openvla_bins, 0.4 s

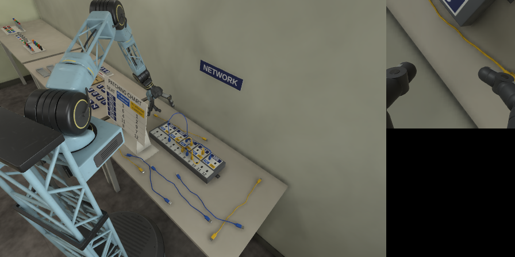R -200 -150 1501, 46 68 57, -89 32 34, 85, tips 0 -60 176, 30 125 157, 0 49 177, -30 121 160. Base. Camera 1050, 6 -72 -69

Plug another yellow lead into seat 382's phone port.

115 118 124 121 71 65 92 128 136 124 128 128 128 128 117 116 128 128 128 128 128 128
